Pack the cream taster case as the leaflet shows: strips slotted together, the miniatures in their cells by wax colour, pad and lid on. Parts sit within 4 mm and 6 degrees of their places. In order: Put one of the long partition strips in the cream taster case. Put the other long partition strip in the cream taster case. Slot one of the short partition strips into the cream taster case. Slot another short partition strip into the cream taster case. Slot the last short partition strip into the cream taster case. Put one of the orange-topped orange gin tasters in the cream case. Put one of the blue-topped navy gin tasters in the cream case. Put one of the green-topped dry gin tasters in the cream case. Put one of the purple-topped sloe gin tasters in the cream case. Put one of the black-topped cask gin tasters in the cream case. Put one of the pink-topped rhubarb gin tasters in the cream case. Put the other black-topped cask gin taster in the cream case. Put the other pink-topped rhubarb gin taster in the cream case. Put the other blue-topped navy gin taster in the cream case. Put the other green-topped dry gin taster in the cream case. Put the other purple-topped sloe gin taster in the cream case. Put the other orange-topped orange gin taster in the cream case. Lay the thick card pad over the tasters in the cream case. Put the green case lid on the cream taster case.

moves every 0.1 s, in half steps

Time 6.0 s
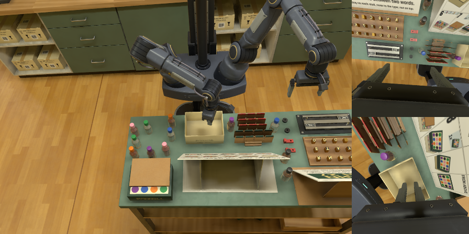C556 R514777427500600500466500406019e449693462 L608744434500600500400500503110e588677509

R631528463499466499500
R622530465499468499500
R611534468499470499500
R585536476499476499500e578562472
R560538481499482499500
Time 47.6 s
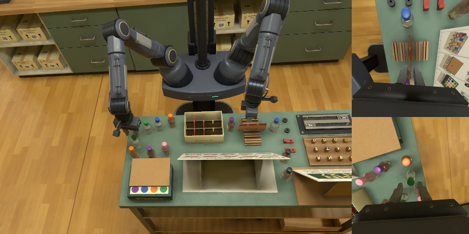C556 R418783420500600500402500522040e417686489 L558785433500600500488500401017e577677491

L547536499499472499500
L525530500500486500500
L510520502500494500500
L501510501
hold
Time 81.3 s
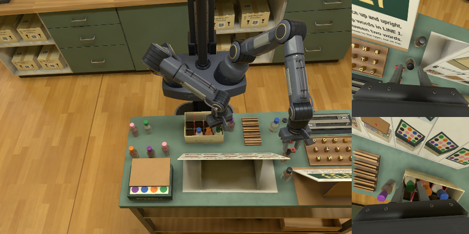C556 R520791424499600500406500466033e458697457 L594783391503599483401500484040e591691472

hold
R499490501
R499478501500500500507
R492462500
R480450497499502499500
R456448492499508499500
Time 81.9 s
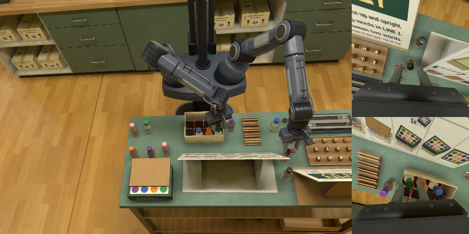C556 R518784424500600500406500466035e456694460 L594783391503599483401500484040e591691472

R430458485500512500500
R401474476500516500500e436488523
R379486470500518500500e426492524
R366494468500520500500
R363496468500522500500
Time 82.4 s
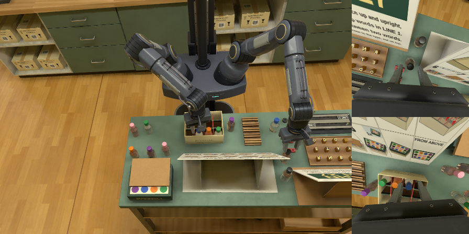C556 R493778417500600500402500480040e440690467 L594783391503599483401500484040e591691472

R366498468500522500500
R366496468500520500500
R365496467500520500500
R369498468499520501500
R376502470499520501500
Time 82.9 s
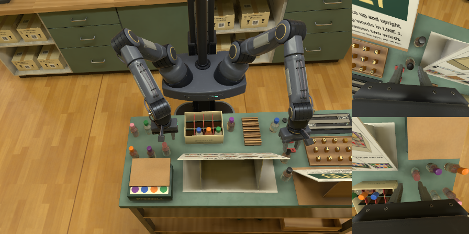C556 R458778408500600500400500499040e427690474 L594783391503599483401500484040e591691472

R389506474500518500500
R414514480500514500500e472520494
R441522488500510500500
R472522494 L500498503
R489518500
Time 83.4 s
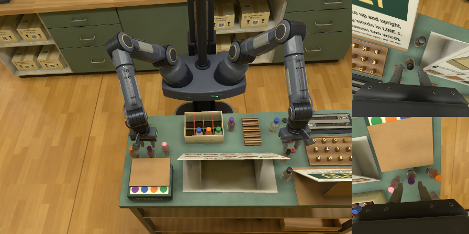C556 R438782403501600500400501510040e420693474 L594783391503599483401500484040e591691472

R499508501499500501500
hold
hold
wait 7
L501498501
hold
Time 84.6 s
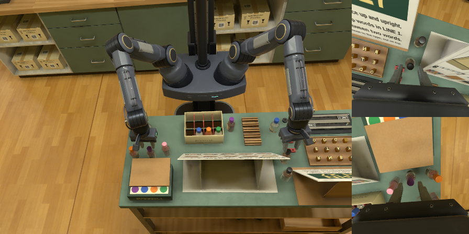C556 R438783403500600499400500510040e420694473 L594783391503599483401500484040e591691472

hold
hold
R500506503
R501516504
R500530506501500501500
R500538506
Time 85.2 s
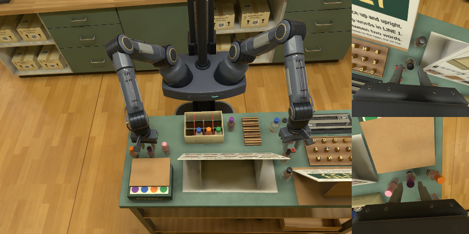C556 R438788403500600500400500510040e420694472 L594783391503599483401500484040e591691472

R500534503
R499524501
R500512503
hold
hold
R501498501500500500460
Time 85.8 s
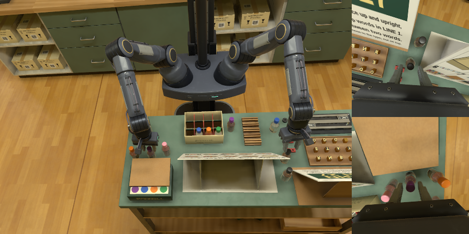C556 R438792403500600500400500510040e420696470 L594783391503599483401500484040e591691472

hold
hold
R499498501
hold
hold
hold
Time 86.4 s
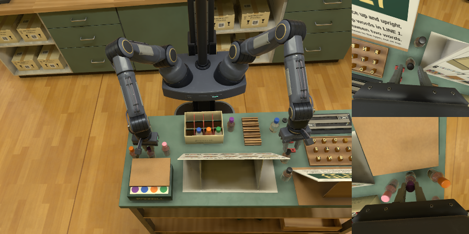C556 R438792403500600500400500510022e420696470 L594783391503599483401500484040e591691472

hold
R500488503
R501476504
R504452513
R511430526500496500500
R520412547500490500500
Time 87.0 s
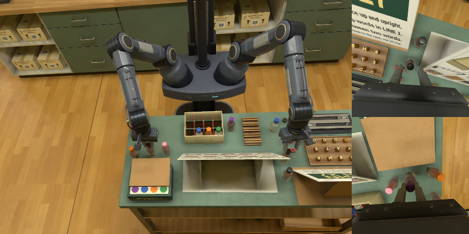C556 R439783406500600500400500509022e421692475 L594783391503599483401500484040e591691472

R533408563500488500500
R555416569500486500500
R581436564501484499500
R608460549501482499500
R627480533500482500500e523496483
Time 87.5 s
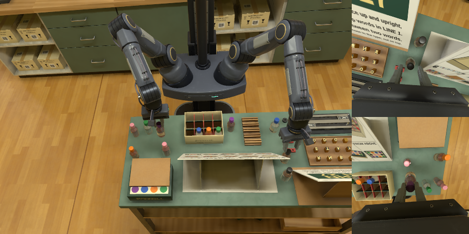C556 R456765421500600500400500495022e425682489 L594783391503599483401500484040e591691472

R631498524500482500500
R626506518501484499500
R599516513500488497500
R568522510499492499500 L500498503
R534522506
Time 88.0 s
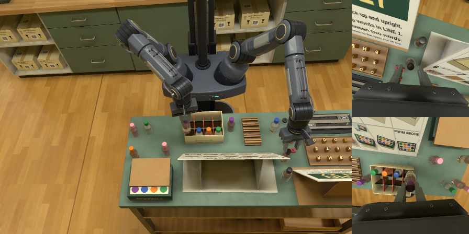C556 R484768425500600500401500483022e433684479 L594783391503599483401500484040e591691472

R513518504
R501510501
hold
hold
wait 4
R497500503 L499502501
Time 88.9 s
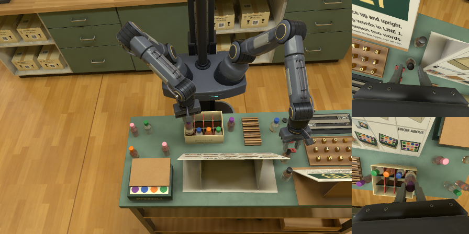C556 R485771425500600500402500483022e434685478 L594783391503599483401500484040e591691472

R497506503501500499500 L497504503499498501500
R497516503 L497508503
R500524503 L499512504
R500534503 L499516504
R499542501 L497518503
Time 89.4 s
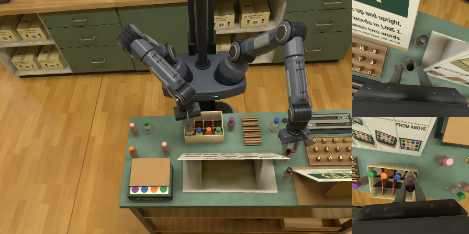C556 R485777425501600501402501483022e434686476 L594787391502598483401499483040e591692471

R499552501 L499518501
R499558501 L499518501
R499554504 L499518501
R499544504 L499518501
R500526503 L500514503
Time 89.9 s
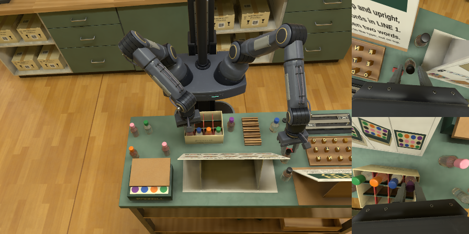C556 R485790425501600501402501483022e435689470 L594792391502598483401500483040e591693469

R500512500 L500508503
hold
hold
R499500501500498500511 L499498501499500499460
hold
R499500501500500500500
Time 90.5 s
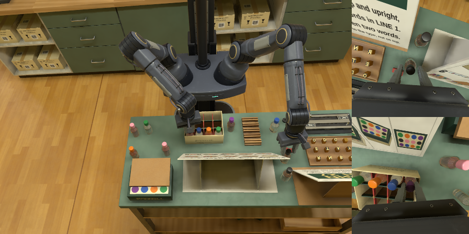C556 R485791425501600501402501482022e436690469 L594793391503598482401500483040e591694469

hold
hold
hold
hold
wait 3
R499490504 L499488501
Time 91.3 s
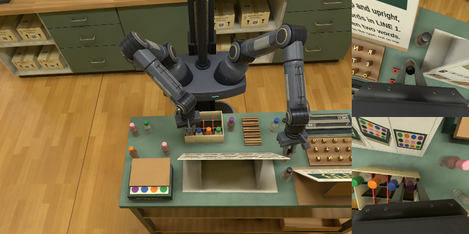C556 R485791425500600501402501482033e436690469 L594793391503598482401500483022e591693469

R497480503500500500507 L497474503
R496464501e490494513 L489454508500502500500
R490450496500502500500e486492517 L476436515500504500500
R472448485500506500500 L454418527500508500500
R450454474500508500500 L436410540500512500500
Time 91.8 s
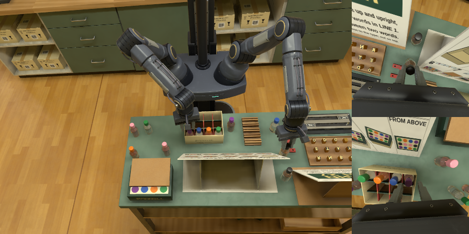C556 R483782424500600501401500484040e433688473 L589780394502598482401500486022e589688475

R424470459500512500500 L417416552500516500500
R409484449500516500500 L404432559501518501500
R405496447499518501500 L391454566501520501500
R415504452499516501500 L387474570500520500500
R434514463499512501500 L380486574500520500500
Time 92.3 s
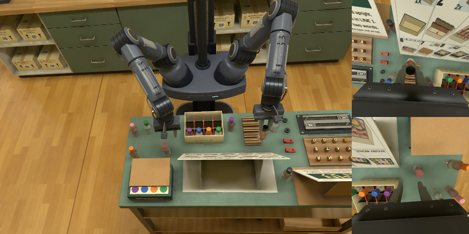C556 R461778411500600500400500497040e427689475 L564765409499598482400500502022e584679490

R457522478500508500500 L380494574500518500500
R479520490 L380498574501518501500
R494516497 L378500576501520501500
R501508501 L387504570500518500500
L396510565500516500500
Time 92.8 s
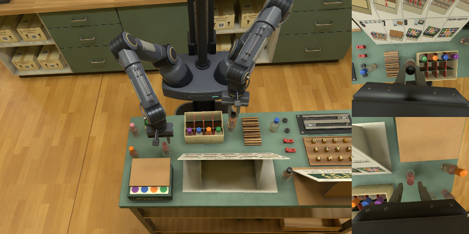C556 R455783408500600501400500501040e425692472 L533765427497598482402500519022e580676494

L418516551501512501500
L447522534501508501500
L473522518
L489518508500502500500
hold
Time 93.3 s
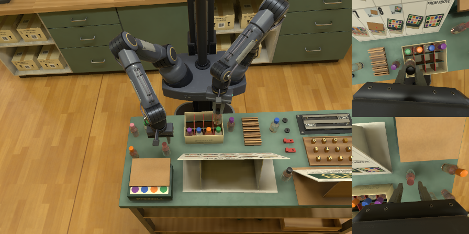C556 R455783408500600501400500501040e425692472 L520770435496598483403500525022e576676491

L501502501
hold
hold
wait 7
R503500503 L501502501
R501504504499500501500 L503506503
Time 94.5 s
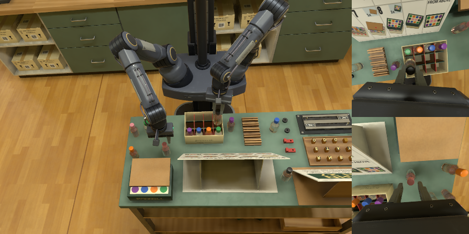C556 R456783408500600500400500501040e425692472 L520771435495598483403500525022e575676490

R500508503 L503516503
R500512503 L503524503
R500516503 L501534501
R500518503 L501542501
R500518503 L501552501497500500500
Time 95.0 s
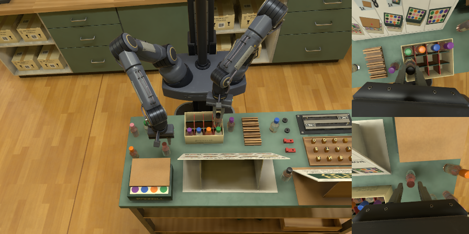C556 R456787408500600500400500501040e425692471 L520780435496598483403500525022e574677486

R500518503 L500560503
R500518503 L501556504
R500516503 L500546503e488514464
R500512503 L501526501500500500500e495512477
R501506501 L500512503
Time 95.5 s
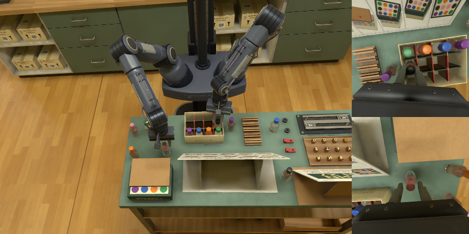C556 R455792408500600500400500501040e425694469 L520792435496598482403500525022e570680479

R501502501 L500502503
hold
hold
R500500500500500500460 L501500501500500500511
hold
hold
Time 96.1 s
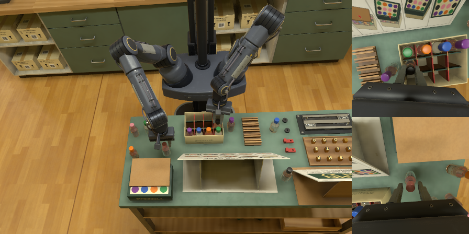C556 R455792408500600500400500501040e425694469 L520792435496598482403500526027e570680478

hold
hold
hold
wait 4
R500488503 L500490503
R503476503 L501478501500500500507
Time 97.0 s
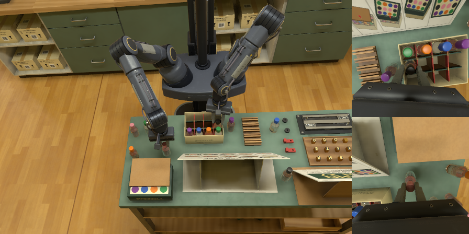C556 R455792408500600500400500501022e425694469 L520791435496598482403500526033e570680479

R508452506497498500500 L506458500
R515432510500496500500 L513446496499502501500
R531410518500492500500 L533444488496506504500
R545400523500488500500e509474533 L557454476493508504500
R563400534500486500500e512474533 L588470462490512504500
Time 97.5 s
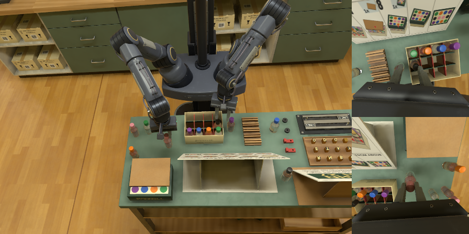C556 R461773411500600499400500495022e427688477 L527779432493598480404499529040e578678489

R574416539500484500500 L608486451489516505500
R591440548500482500500 L621496447487516507500
R605462554500482500500 L623498446487516507500
R615486561500482500500 L624496444487518507500
R616502563500482500500 L624496444487518507500
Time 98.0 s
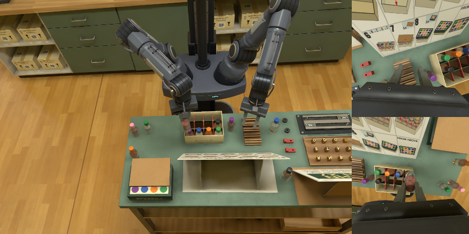C556 R486760424500600499402500480022e434683480 L557778419483594471410497542040e588679497

R606518558501482499500 L623498446486518505500
R597528551501484499500 L618498444486518505500
R576536541501488499500 L606496431486518505500
R549538528499492499500 L582496421486516505500
R522532515e512510480 L554498401486516505500
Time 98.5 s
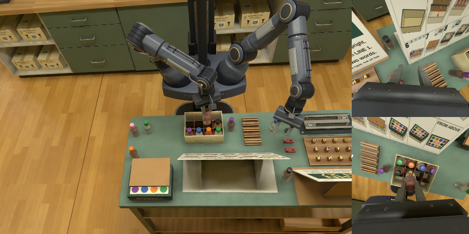C556 R508767435500600499405500468022e444684474 L585777401473589464417497556040e598685491

R506520509 L529498386487516507500
R499508501 L511502379487516507500
L501506388489514505500
R497498503 L499514415491510503500
L497520442493506501500
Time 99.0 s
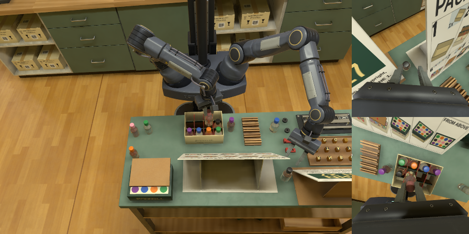C556 R509771436500600499405500467022e444685473 L590779373463584460425499567040e605702470

L496520470496504501500
L497516489
hold
hold
L497498503
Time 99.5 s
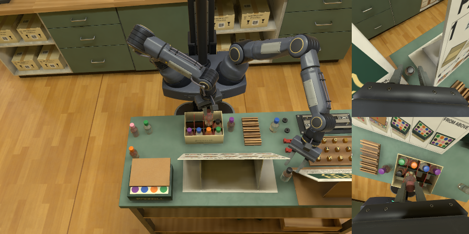C556 R509770436500600499405500467022e444685473 L590783369462583459427499568040e606707466

hold
hold
hold
hold
R496500501 L496496504
hold
hold
L499498501
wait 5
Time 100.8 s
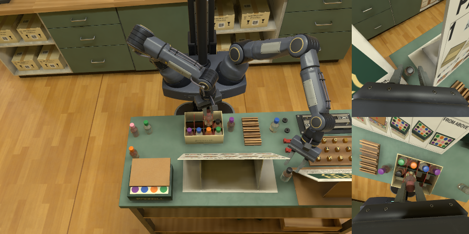C556 R509771436500600499405500467022e444685473 L590783369462583459427499568040e606706466

R499500501 L497500503499500499500
R497506503503500500500 L497504503
R499516504 L497508503
R499524504 L497512500
R500534503 L497516500
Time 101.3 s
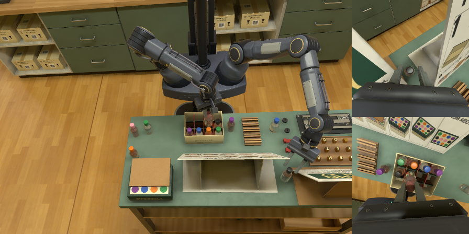C556 R509775436500600501405500467022e445686471 L589785369462583459427500568040e606707466

R497542503 L497518503
R499552501 L497518503499500499500
R497558503 L499518501
R499554501 L499518501
R499542501 L500516503
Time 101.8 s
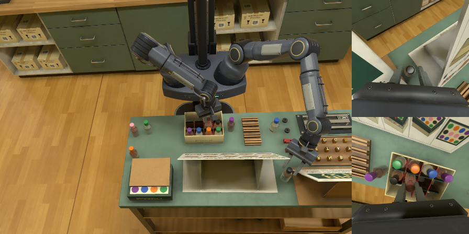C556 R509789436500600501405500467022e448689466 L589791369463583459427501568040e607709465

R499526501 L497512503
R497510503 L497508503
R497502503
hold
R499500501500500500511 L499496501500500500460
hold
